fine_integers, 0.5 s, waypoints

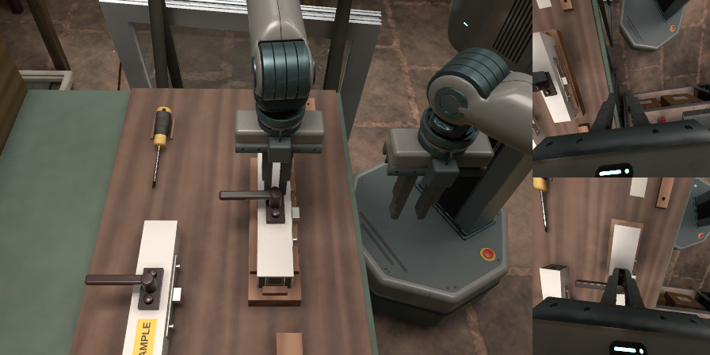R 648 55 124, 0 0 -100, -88 48 0, 14. L 501 217 165, 0 0 -100, -88 48 0, 30. Base. Camera 905 453 790, -30 -51 -80, -87 49 2
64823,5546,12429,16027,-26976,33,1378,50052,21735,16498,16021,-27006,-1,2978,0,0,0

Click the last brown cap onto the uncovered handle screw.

64767,5538,11552,16040,-26991,29,38,50055,21740,16497,16026,-26986,-5,2978,0,-1,2
